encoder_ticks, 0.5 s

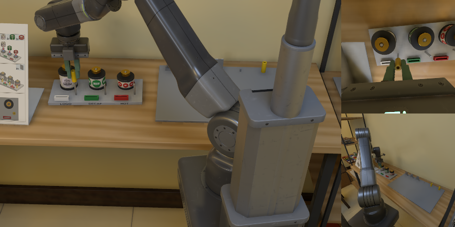R joints -47 53 64 0 63 54, 524 407 93, 0 0 -100, -11 -99 0, 15. Torso joints 442. Base. Camera -807 298 975, 77 -12 -62, -14 -99 1
1511,2647,2773,2051,2769,2658,15,442,0,0,2048

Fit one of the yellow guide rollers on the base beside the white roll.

1510,2660,2782,2051,2748,2659,0,442,0,0,2048
